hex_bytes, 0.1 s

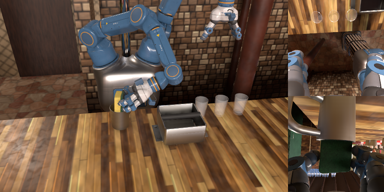R -78 515 832, -89 42 -17, 18 0 -98, 57, tips 0 -41 117, 15 38 118, -16 39 119. L 317 308 1003, 0 100 0, -99 0 -14, 115, tips 0 72 116, 15 -71 117, -15 -71 117. Camera 640, 0 51 86, 100 0 0

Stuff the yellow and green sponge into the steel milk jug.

8008008008008008004C88007E57FF8008008008008197F2800800800800800800000800800800800800800800800800
